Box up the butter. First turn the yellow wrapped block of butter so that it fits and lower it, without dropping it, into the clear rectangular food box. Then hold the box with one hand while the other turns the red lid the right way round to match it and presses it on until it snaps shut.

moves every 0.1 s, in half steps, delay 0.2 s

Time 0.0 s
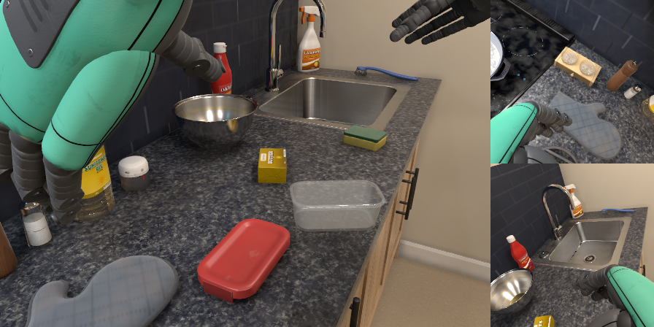C527 R556520405426562528537502593096t515488623i521606624m504606625r487607622l472604602e661523357 L480519310512566574587458524096t515512623i521394624m504394625r487393622l472396602e477521211

hold
Rt500499499i500502499
Rt500492497i500509496m500505498r500503499
Rt499485492i500518489m500514492r500509495l499505497
Rt500480488i500521486m500516489r500515490l499511492
Rt500484487i500514488m500515488r500516488l498517485
Rt499491492i500509492m500509492l499513488
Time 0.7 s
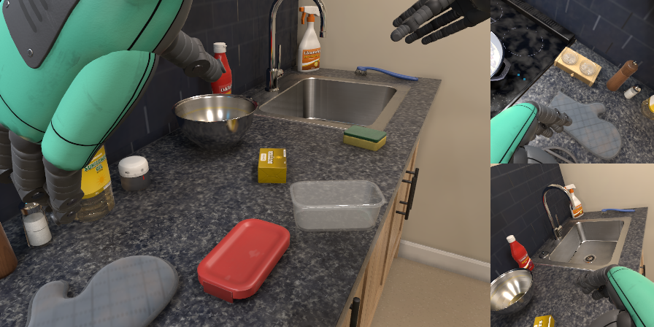C527 R556520405426562528537502593096t515480620i521614621m504612623r487610620l472606602e661523357 L479519310512566574587458524096t515512623i521394624m504394625r487393622l472396602e477521211

Rt500496495m500508494r500508493
Ri500502498r500506495l499504495
Rt501501500i500498501m500501500r500502499l500501498
R494508507500500496500t500507506i500492506m500492506r500493506l502494507
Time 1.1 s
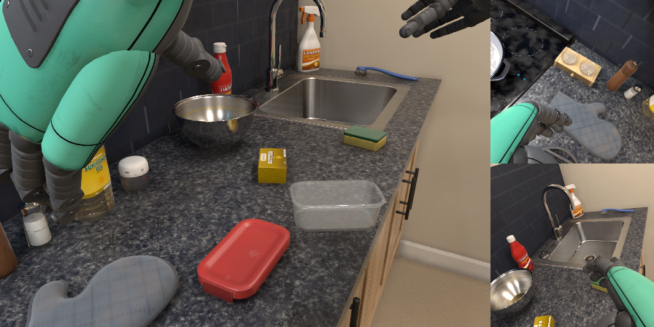C527 R556520405426562528537502593096t514464608i521629608m504628610r487627608l470622588e661523357 L480519310512566574587458524096t515512623i521394624m504394625r487393622l472396602e477521211

R481524518501498491500t500512510i500487510m500487510r500488510l502489510
R469540531501496485500t500511508i500488509m500487509r500488509l501490509
R458552542501494480500t500509505i500490507m500490507l500496504
R452562548502494478500i500495503m500495503r500495503l500498502
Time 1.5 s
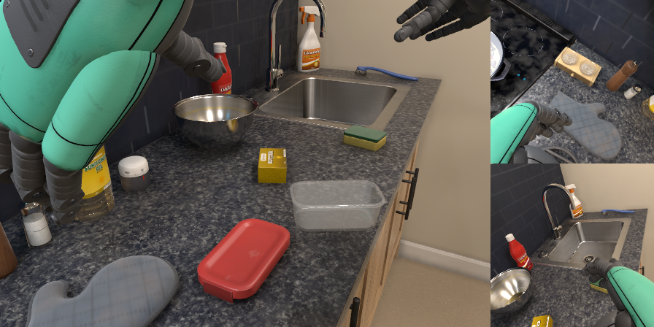C527 R555523406428564528537501593096t515470613i521622613m504623615r487623611l472616593e659522359 L480519310512566574587458524096t515512623i521394624m504394625r487393622l472396602e477521211

R447568552502494476500t500504502i500497502m500497502r500496502
R446570555503494473500t500503502
R446570555503492473500t500499500i500497502m500498501r500499501
R446572555503494473500t500508502i500491503m500495501
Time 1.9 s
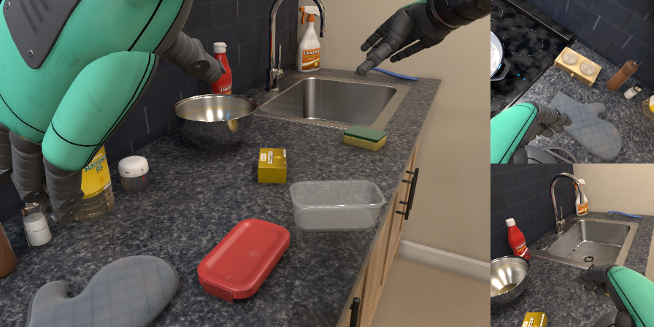C527 R546535415438574526533495594096t515480618i521613620m504613621r487614617l472610598e650523369 L479520311512566574587458524096t515512623i521394624m504394625r487393622l472396602e477521211

R445572553503494475500t500499500i501500500m500501500
R445574553503494475500t500500501i500503499m500502500
R445574553503494473500t500497499
R445576553503494473500
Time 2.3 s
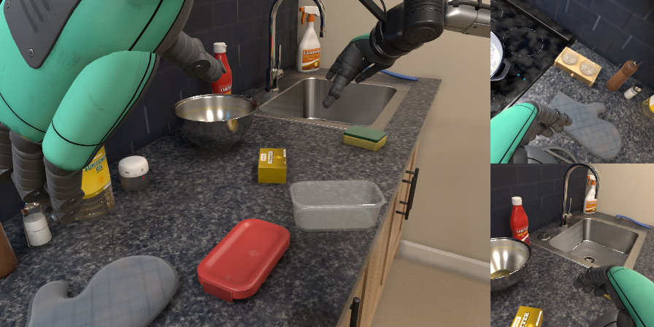C527 R535551427452585524526488596096t515485620i521607622m504610622r487613618l472610598e635531379 L480520311512566574587458524096t515512623i521394624m504394625r487393622l472396602e477521211

R445576553503494473500
R448574550503494475500e427536511
R453570546504494477500e429530505
R461558538504494481500
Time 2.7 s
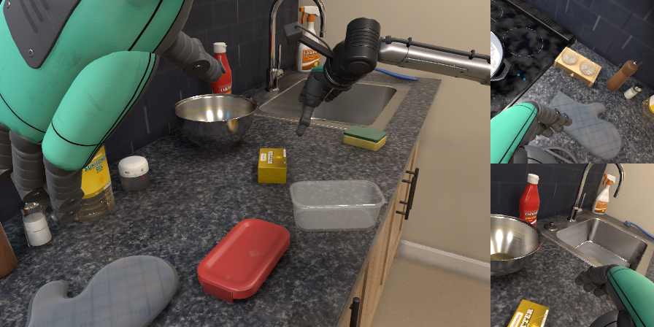C527 R525567437469592522518483597096t515482619i521612621m504613622r487613618l472610598e618543384 L479520311512566574587458524096t515512623i521394624m504394625r487393622l472396602e477521211

R468550529503496484500
R482530520503498490500
R490512508
R499498503502500499500
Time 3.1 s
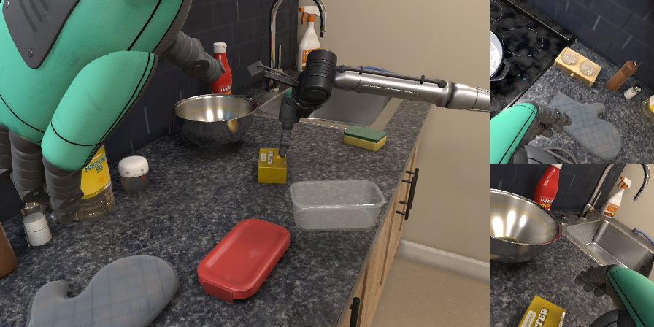C527 R517580445482596522511479597096t515482619i521612621m504613622r487613618l472610598e605548385 L479520311512566574587458524096t515512623i521394624m504394625r487393622l472396602e477521211

hold
hold
R493510505495500498500
R482524515486500492500
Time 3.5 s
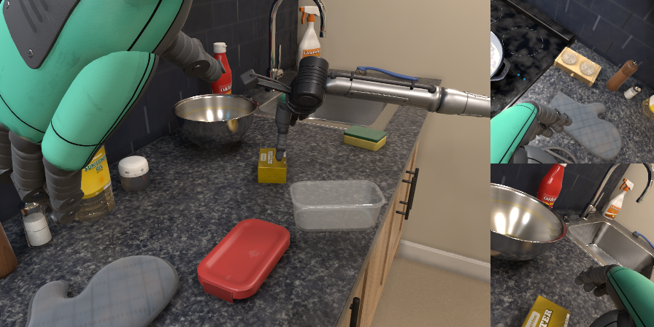C527 R516582446484596523510478597096t515482619i521612621m504613622r487613618l472610598e603549385 L479519311512566574587458524096t515512623i521394624m504394625r487393622l472396602e477521211

R472538521481500488500
R469544525477500483500
R472546521477500485500
R479544517480500486500
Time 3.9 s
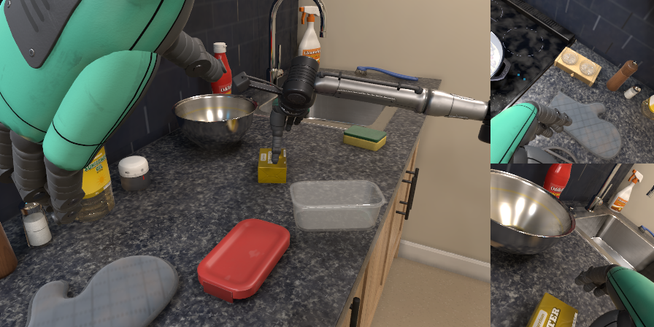C527 R513586449488598515510486599096t515482619i521612621m504613622r487613618l472610598e596550384 L480519311512566574587458524096t515512623i521394624m504394625r487393622l472396602e477521211

R488540509486500492500
R495532504494500496500
R501520502
hold
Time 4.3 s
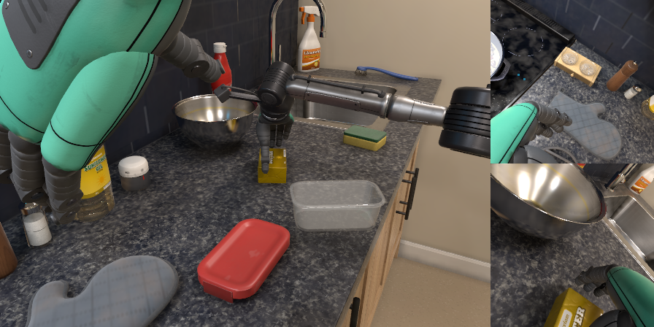C527 R509595451498600500509500600096t515482619i521612621m504613622r487613618l472610598e581551381 L479520311512566574587458524096t515512623i521394624m504394625r487393622l472396602e477521211

R502502499
hold
Rt500499500i500498501m500499501r500499500l500498501
Rt500505503i500492504m500493503r500493503l500491506
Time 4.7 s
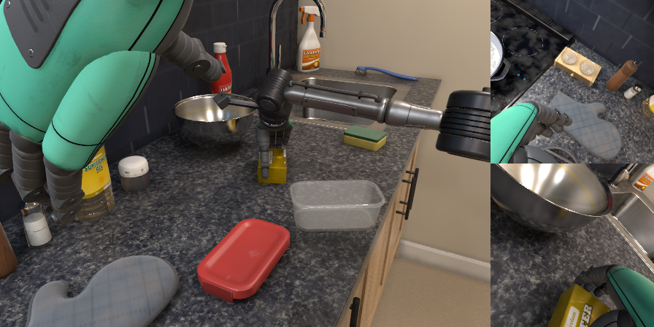C527 R509598452498600500509500600096t515482619i521612621m504613622r487613618l472610598e580552380 L480520311512566574587458524096t515512623i521394624m504394625r487393622l472396602e477521211

Rt500510505i500488504m500487503r500488503l500488507
Rt500512505i500487503m500487502
R500500500t500500499i500499500m500489500r500491501l501494503
Rt501505502i500497501m500501500r500493500l500506497
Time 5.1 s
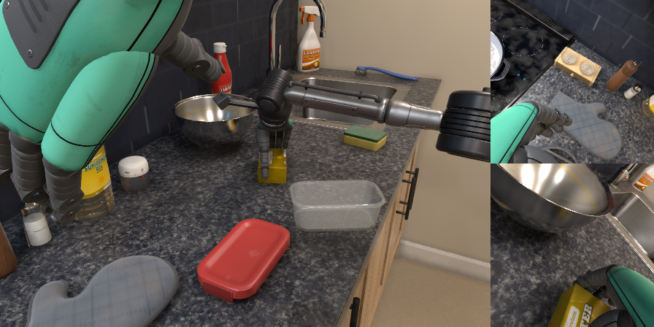C527 R509598451498600500509500600096t515483621i521604625m504603625r488604621l472600605e581552380 L479520310512566574587458524096t515512623i521394624m504394625r487393622l472396602e477521211

Rt500522506i500491502m500499500r500496500
Rt501538508i499482503m500495501r500497501l500499500
Rt501545506i499479503m500490501r500494501l500499500
R502492499t501541504i500478503m500489500l500501499
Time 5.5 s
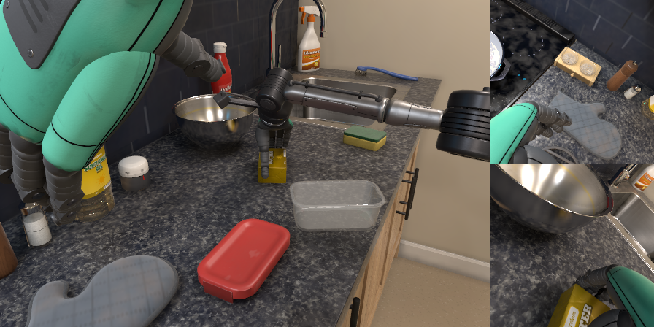C527 R509598451498600500509500600096t515484622i521601625m504600625r487600621l472604602e580552380 L480519310512566574587458524096t515512623i521394624m504394625r487393622l472396602e477521211

R503476497i500478503l500505497
R504456494500496500500t500538504r501492501
R505442492500488500500t499538504 L501498497
R508436486500476500500
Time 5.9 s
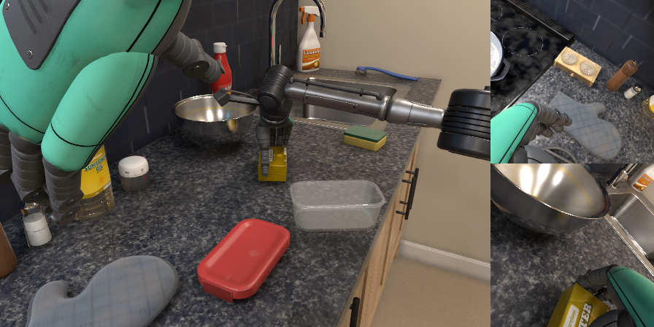C527 R509595451498600500509500600096t516488623i521601625m504600625r487600621l472605602e581551381 L479520311512566574587458524096t515512623i521394624m504394625r487393622l472396602e477521211

R507438485500468500500
R511444483500464500500e550482513
R513450478500462500500e554480514
R516456470500462500500
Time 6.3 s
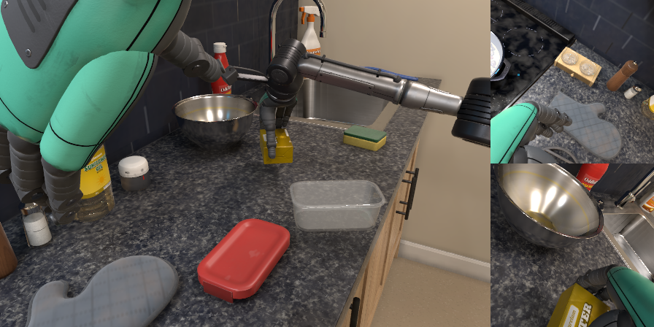C527 R510584448499600500491500600096t516487623i521601625m504600625r487600621l472606601e588549383 L479519310512566574587458524096t515512623i521394624m504394625r487393622l472396602e477521211

R520462462500462500500
R522468457500462500500t498538504
R525478454498462501500
R527486453498462501500
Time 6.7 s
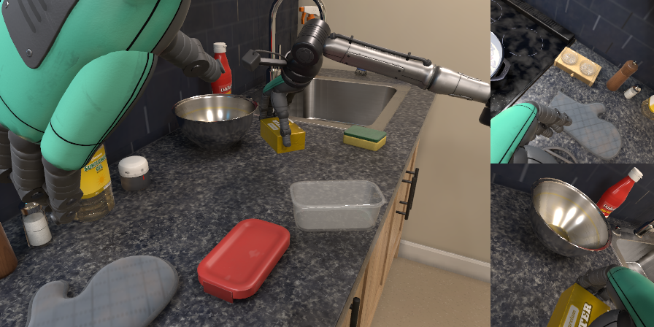C527 R514576442499600500465500594096t515487623i521601625m504600625r488600621l472606601e599545386 L479519311512566574587458524096t515512623i521394624m504394625r487393622l472396602e477521211

R526494451498462501500
R526498451500462500500
R526498450500462500500
R526496450498462501500
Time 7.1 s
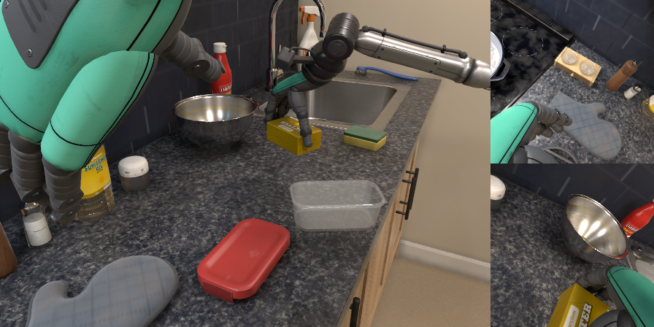C527 R519574433499600499441500581096t515487623i521601625m504600625r488600621l472606601e612543385 L479519311512566574587458524096t515512623i521394624m504394625r487393622l472396602e477521211

R526496450498462501500
R528498451497462499500
R526498451500462500500
R526500451498462501500t498537504
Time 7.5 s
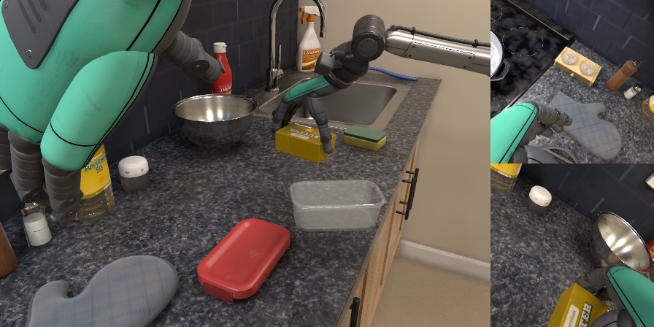C527 R524573423499600499421500562096t515487623i521601625m504600625r488600621l472606601e623539384 L479520310512566574587458524096t515512623i521394624m504394625r487393622l472396602e477521211

R526502451498462501500
R527504453498464501500
R527506453500464500500
R525510454499462498500
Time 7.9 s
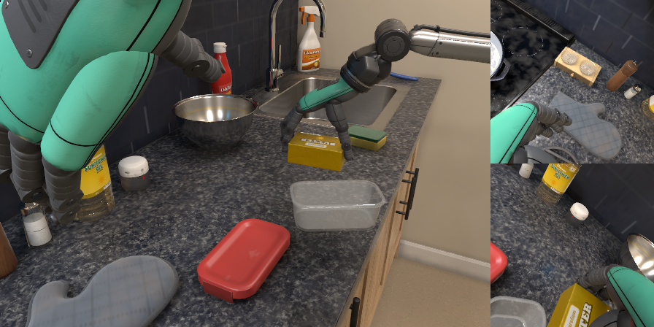C527 R530574413499600499408500538096t514487623i521601625m504600625r488600621l472606601e632534380 L479520311512566574587458524096t515512623i521394624m504394625r487393622l472396602e477521211

R525514454497462499500
R522516457498466501500
R521516460500470500500
R515510473500480500500
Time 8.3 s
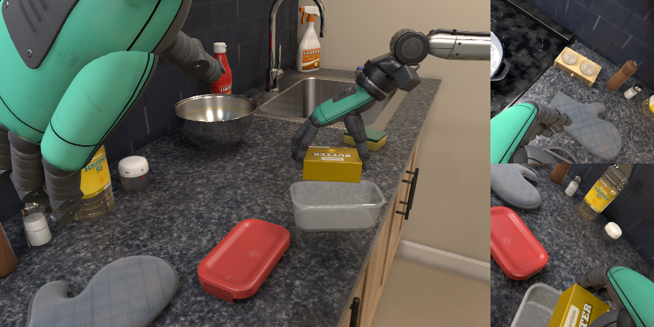C527 R535577403500600498401500513096t514487623i521601625m504600625r488600621l472606601e639529377 L479520310512566574587458524096t515512623i521394624m504394625r487393622l472396602e477521211

R508504488
R501500497
hold
hold
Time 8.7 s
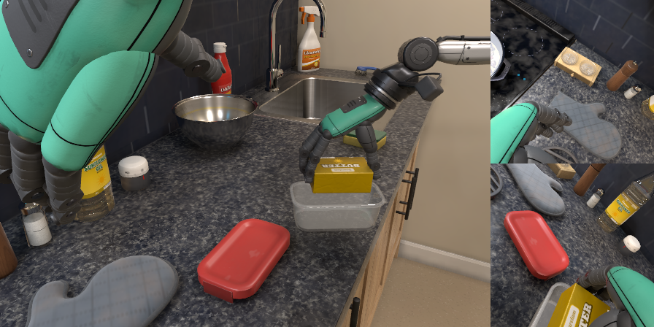C527 R537579399500600499400500501096t514487623i521601625m504600625r488600621l472606601e641527375 L479519310512566574587458524096t515512623i521394624m504394625r487393622l472396602e477521211

R501506497500498500500
R503520497
R503534497t499536504i500477503
R502542499
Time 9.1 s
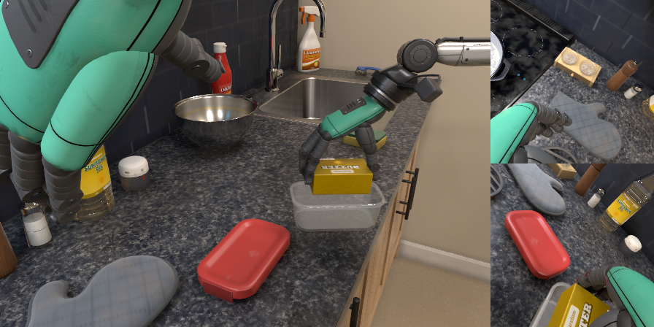C527 R537580398500600498400500500096t514487623i521601625m504600625r488600621l472606601e641527376 L479519310512566574587458524096t515512623i521394624m504394625r487393622l472396602e477521211

R500546500
R500542500
R500536500
R500532500
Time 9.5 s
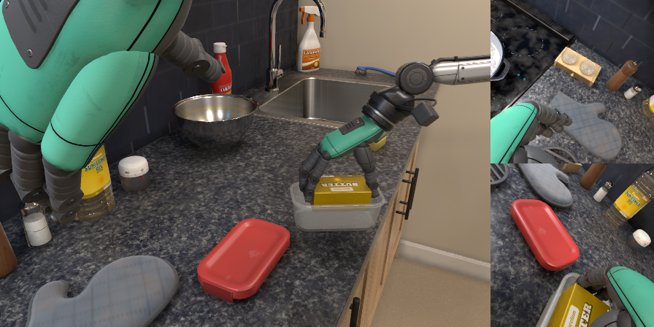C527 R537589398500600498400500500096t514487622i521601625m504600625r488600621l472606601e641528376 L479520311512566574587458524096t515512623i521394624m504394625r487393622l472396602e477521211

R500526500
R500520500
R502514499
hold
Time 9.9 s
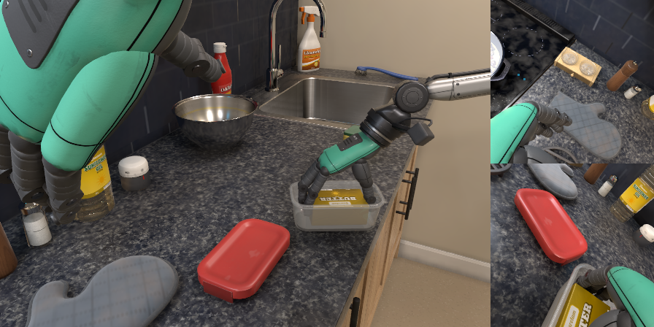C527 R537596398500600498400500500096t514487622i521601625m504600625r488600621l472606601e640529377 L479519310512566574587458524096t515512623i521394624m504394625r487393622l472396602e477521211

hold
hold
Rt500535505i499477503m501488501r500491502l498500500
Lt500504499i500495498m500498499
Lt498512494i500491495m500491495r500495497l500498499
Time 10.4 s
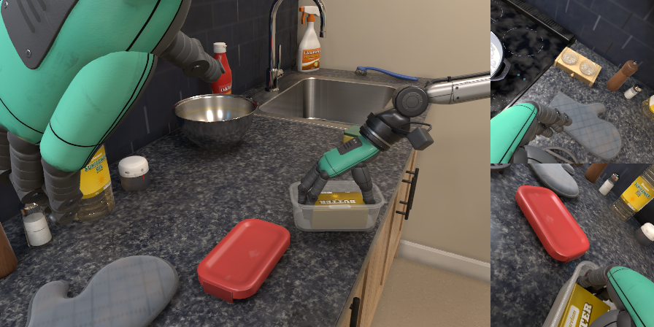C527 R537597398500600499400500500096t514487622i521601625m504600625r488600621l473605601e640529377 L479520310512566574587458524096t515512623i521394624m504394625r487393622l472396602e477521211

Rt501535504r501493501 Lt501519489i500480487m500483489r500487492l499491494
Lt501518486i500481485m500482487r500484489l499487490
Lt502513489i500486488m500489491r500483488l498483484
Lt500506494i500493493m500492493
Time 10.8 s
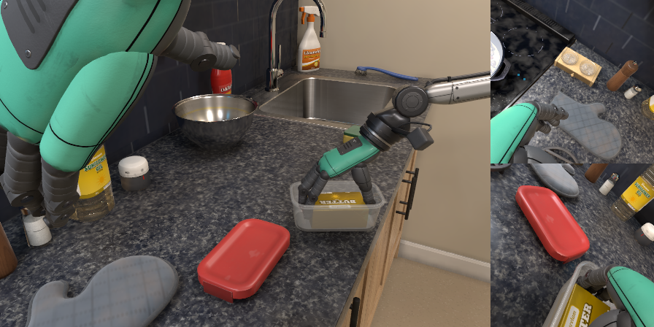C527 R537597398500600499400500500096t514487622i521601625m504600626r487600622l473605601e640529377 L479520310512566574587458524096t515527615i521380617m504381617r487384616l471390599e477521211

Lt499502497m500495496r500493494
Lt499501499l499497496
Rt501524505i500484503m500492501r500495501
Rt500507502i500495501m500498500r500499500l499500500
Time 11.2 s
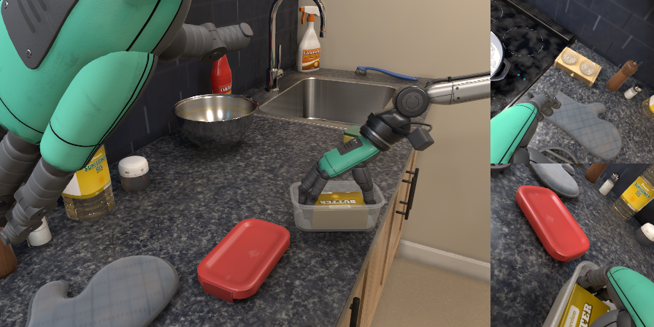C527 R538597398500600499400500500096t514487622i521601625m504600626r488600622l473605601e640529377 L479520310512566574587458524096t515536606i521370607m504370609r487370605l470376585e477521211

Rt500499500i500501500m500501500r500501500l500501500
R500502500i500501500m500501500r500501500l500502499
Rt500499500i500501501m500502500r500502500l500503498
Rt500498499m500502500r500502500l499505497
Rt501495498i501505499m500505499r500504500l499507495
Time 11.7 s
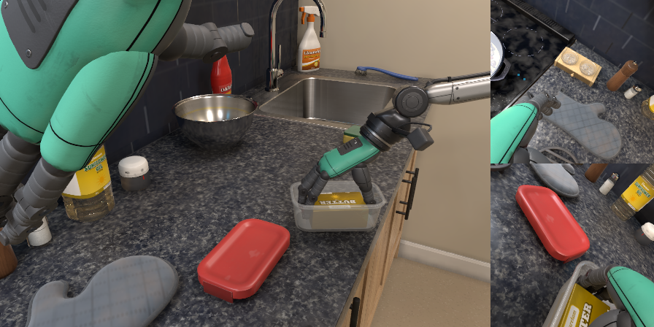C527 R538597398500600499400500500096t513486622i520604624m504602626r487602622l474604602e640529377 L479519310512566574587458524096t515536606i521370607m504370608r487369604l470376585e477521211

Rt502497499r500504500l498509494
R499496498t502497499l496510492
R499478498t503498499i503503499r500501500l496511492
R498456501499500503500l495511491
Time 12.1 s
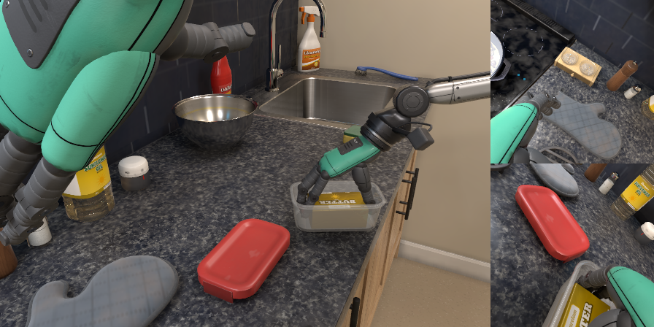C527 R538597398500600499400500501096t513487623i519606624m504607625r488607622l475607600e640529377 L480519310512566574587458524096t515536606i521370607m504370608r487369604l469376585e477521211

R498442501495508504500t504496499i504500501l495510491
R502444499492516507500t501500500i501497501m500499500l499501499
R504452500487524511500t499502501i499497501l501496504
R505462502484528515500l501494505
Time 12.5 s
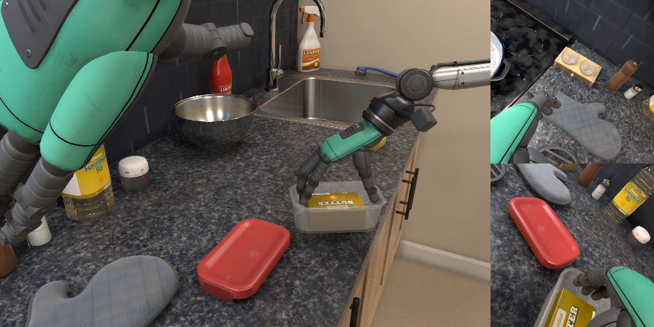C527 R537589398498600497400499504096t516486622i523609623m504607625r488607622l471616593e641528376 L479519310512566574587458524096t515536606i521370607m504370608r487369604l469376584e477521211

R508470503484532515500i499502499l501495504 Ll500499499
R510472503484532515500l500495503e528482477
R512472504482534515500i500503499l500496503
R516474503482534515500l500496503 L501502504t500497503i500504503m500503503r500503503l501503504
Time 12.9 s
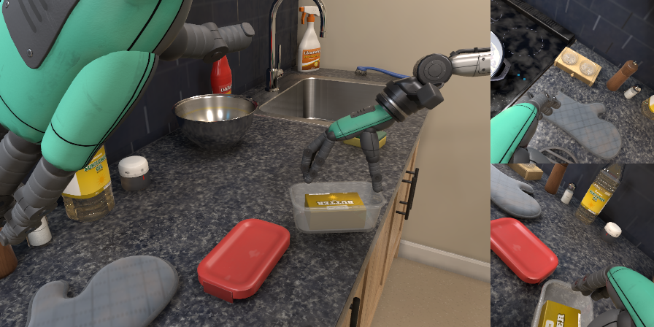C527 R538581399487598488404490525096t515487623i521603625m504607625r488607622l472609599e646523372 L479519310512566574587458524096t515536606i521370607m504370608r487369604l469375584e477521211

R520478503484532515500 L507518519498506505500t500491508i500510508m500509508r500509508l502508509
R525482503484532515500 L512536536493512511500t500488509i500512510m500512510r500512510l502511511
R528488506484532515500 L519556555491518516500t500490507i500512509m500513509r500513509l501511510
R533494507482532515500 L521566567491522521500t500493504i500511507m500511507l501504504
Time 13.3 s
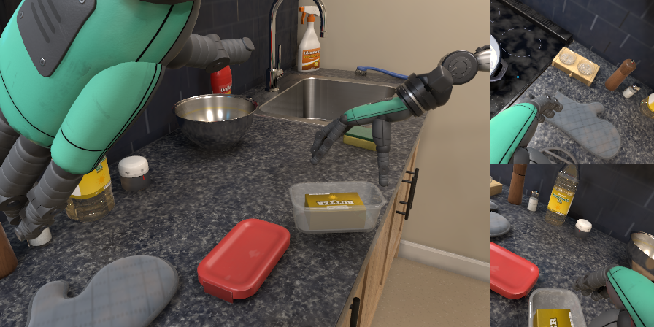C527 R541576399472594481414484548096t515487623i521605625m504606625r488607622l472605602e652518366 L480522313513567573589460522096t515531612i521376612m504375614r487375610l471381590e477522212

R533498507482532515500 L524574574490524523500t500495503i500506504m500505504r500506503l500504504
R532502505484534515500 L525576578490524523500t500496502i500504502m500503502r500504503e502512555
R532506505484534515500 L527580577490524523500t500496503l500503502
R532510505484532515500 L525580578490526525500t500499501i500503502m500503501r500501501
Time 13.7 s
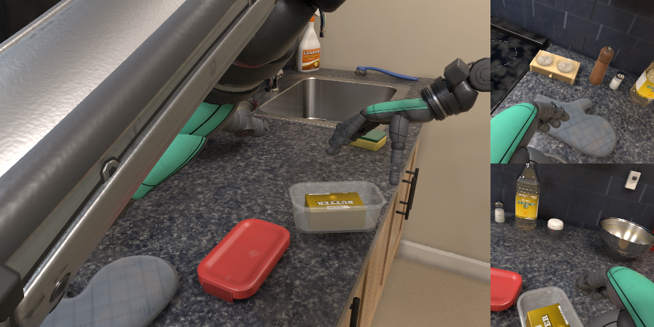C527 R547574400457588479429482569096t515487623i521605624m504606625r488607622l472604602e657513358 L485536326513574566596475509096t515521618i521388621m504387622r487386617l472389598e476525221

R531514503484532515500 L525580578490526525500t500492502i500508503m500506501
R529518502484532515500 L525580578490526525500t500501499i500499500m501500500
R527522503482532515500 L525582578490524523500t500501500m500498500e518514564
R525522503482534515500 L525582576490524523500i500495498e524510568
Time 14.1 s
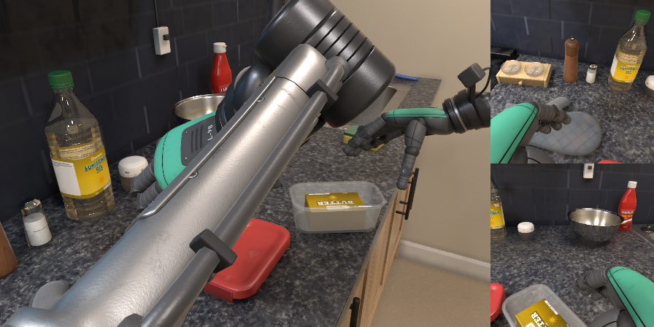C527 R553576401443580481450484585096t515487623i521605624m504606625r488607622l472604602e658505352 L490553342511581557599491492096t515515621i521394623m504392623r487388619l472391599e477528233

R522524502484534515500 L527584575490526525500i500499499
R522526502484532515500e475480507 L526584574490526525500
R520528501484532515500e486498509 L522582569490524523500
R520528501484532515500 L520574563491522521500
